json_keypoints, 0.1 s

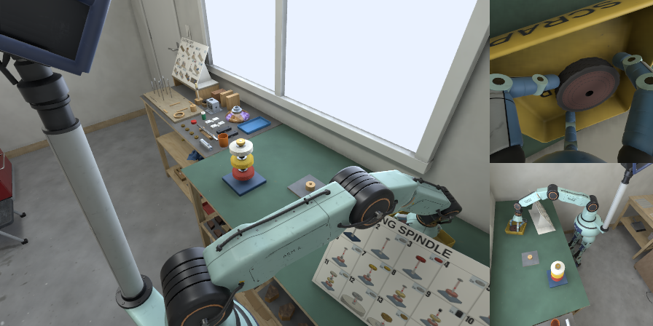R 668 -292 16, 30 8 -95, 92 24 31, 92, tips 0 -26 133, 60 32 147, -61 33 146. Base. Camera -124 -261 824, 58 54 -61, 64 -76 -6
{"arm": {"points": [631.9, -301.3, 130.2, 616.2, -304.8, -1.3, 719.7, -278.3, 33.6], "thumb": [0.0, -25.7, 132.9], "index": [59.9, 32.4, 146.5], "middle": [-60.5, 32.6, 146.5]}, "base": [0.0, 0.0, 0.000]}

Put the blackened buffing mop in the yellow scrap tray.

{"arm": {"points": [628.8, -301.5, 132.2, 613.3, -304.9, 0.8, 716.3, -278.5, 35.5], "thumb": [0.0, -25.6, 132.3], "index": [60.4, 32.8, 146.7], "middle": [-60.2, 32.6, 146.5]}, "base": [0.0, 0.2, 0.000]}
